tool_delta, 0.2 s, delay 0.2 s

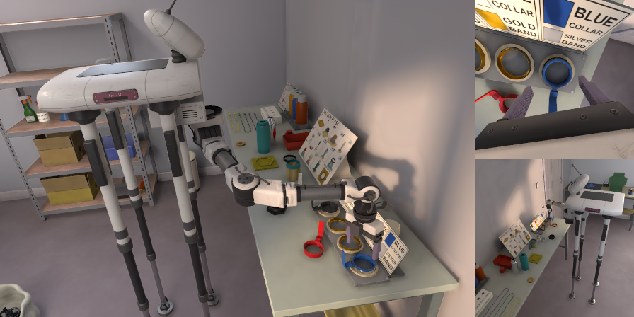R 354 776 798, 4 100 -3, 53 -5 -85, 89. Base. Camera 1669, -4 46 89, 100 8 0

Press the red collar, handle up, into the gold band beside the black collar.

R463426457488504498500
